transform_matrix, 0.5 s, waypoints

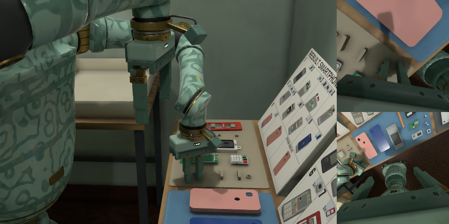R 432 -58 308, 0 0 -100, 0 -100 0, 110. L 439 180 13, 0 0 -100, -77 -63 0, 21. Base. Camera 674 -682 575, -30 87 -39, 95 32 -2
right matrix: 1.000 0.001 -0.002 0.432 0.001 -1.000 0.000 -0.058 -0.002 0.000 -1.000 0.308; gripper: 0.110
left matrix: 0.635 -0.773 0.001 0.439 -0.773 -0.635 0.000 0.180 0.001 -0.001 -1.000 0.013; gripper: 0.021
base: 0.000 0.000 0.000

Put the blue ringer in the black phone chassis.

right matrix: 1.000 0.000 -0.001 0.432 0.000 -1.000 0.000 -0.058 -0.001 0.000 -1.000 0.308
left matrix: 0.634 -0.773 0.002 0.425 -0.773 -0.634 -0.001 0.194 0.002 -0.001 -1.000 0.013
